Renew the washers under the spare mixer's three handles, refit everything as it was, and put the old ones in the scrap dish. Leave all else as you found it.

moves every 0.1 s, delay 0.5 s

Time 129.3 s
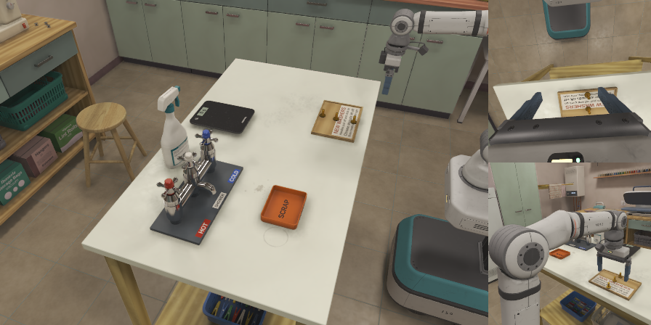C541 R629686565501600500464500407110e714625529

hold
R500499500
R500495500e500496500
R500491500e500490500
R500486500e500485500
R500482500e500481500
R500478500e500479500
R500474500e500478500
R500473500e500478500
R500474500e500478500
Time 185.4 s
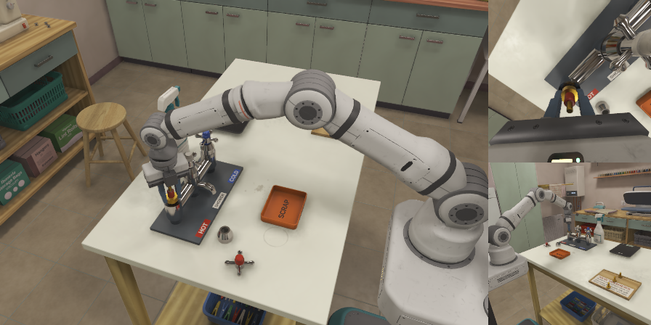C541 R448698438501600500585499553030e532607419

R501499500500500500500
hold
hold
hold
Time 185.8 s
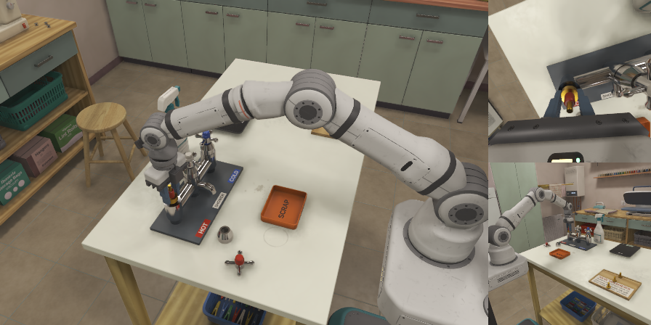C541 R448698438501600500554499584030e533607419

hold
hold
hold
hold
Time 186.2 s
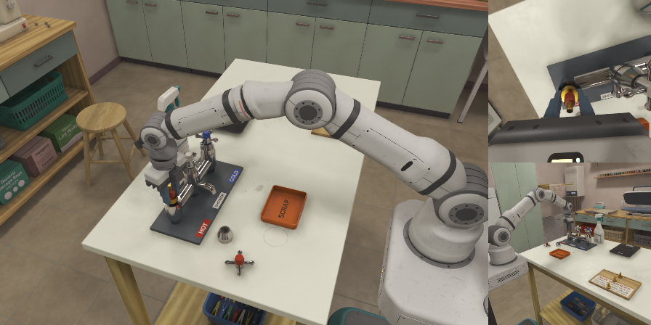C541 R448698438501600500554499584030e532607419

R501499500500500500513
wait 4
R500499500500510500500
R500498500500524501500
R500498500500539501500
R500499499500550500500
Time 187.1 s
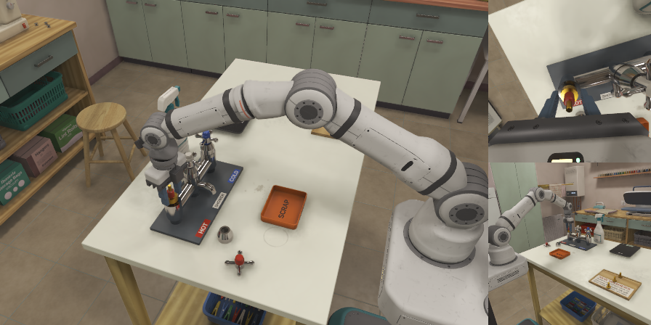C541 R448698438501600500554499584043e533607419

R500499500500556500500
R500500500500558500500
R500500500500559501500
R500500500499559501500
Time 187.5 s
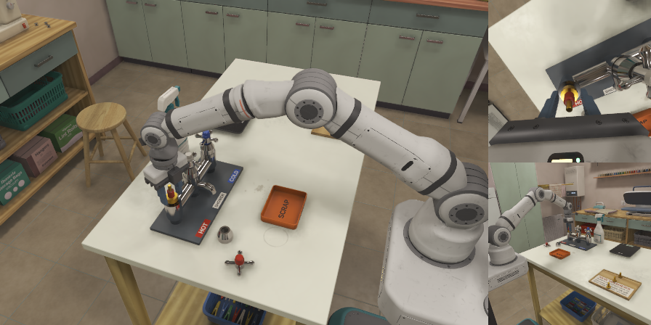C541 R448697438500600500571500570043e533606419

R500500500499558500500
R501500500500558500500
R500500500500558500500
R500500499500559500500
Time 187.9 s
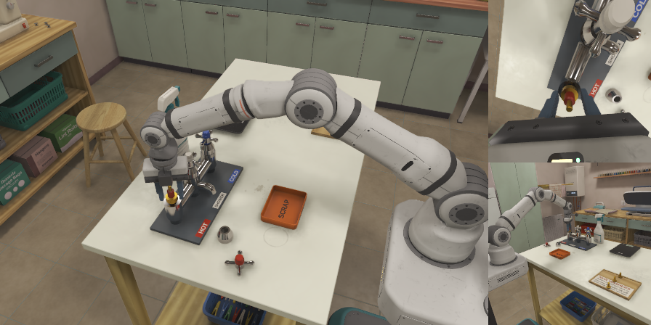C541 R448697438501600500600499498043e533606419

R500500500499559500500
R501500500500558501500
R501500500500558501500
R500499500500558500500
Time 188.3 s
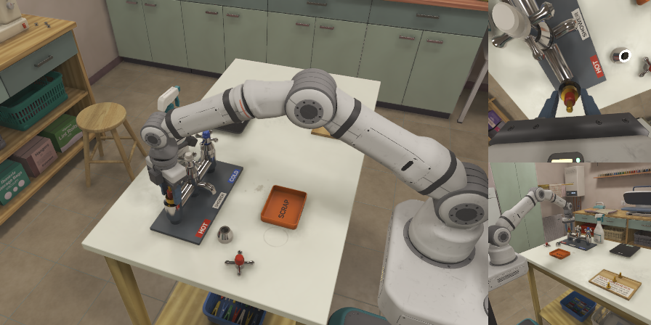C541 R448698438500600501566500425043e533606419

R500500500499559500500
R500500500499559500500
R501500500500559501500
R500500500500558501500
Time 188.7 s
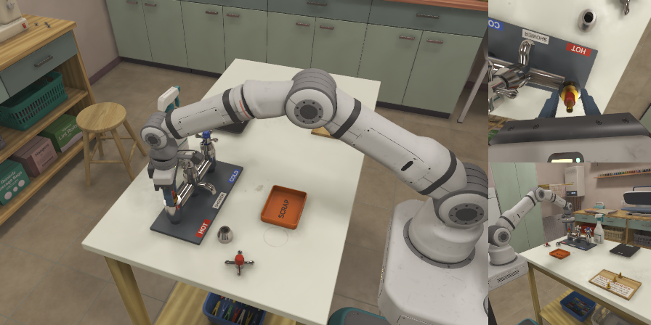C541 R448698438500600501489501401043e533606419

R500500500500558500500
R500500500499558500500
R500500500500559501500
R500500500500559501500
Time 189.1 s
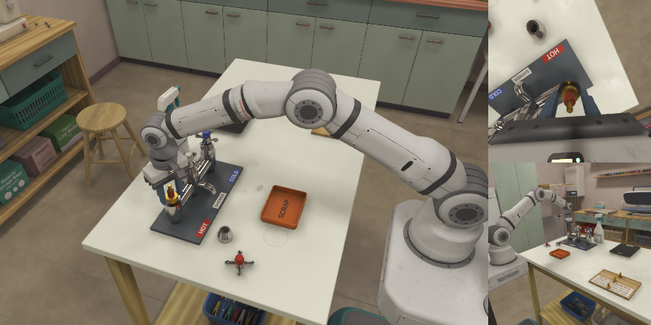C541 R448698438501600500418500442043e533607419

R500500499500558500500
R500500500499558500500
R500500500500551500500
R501500500500542501500
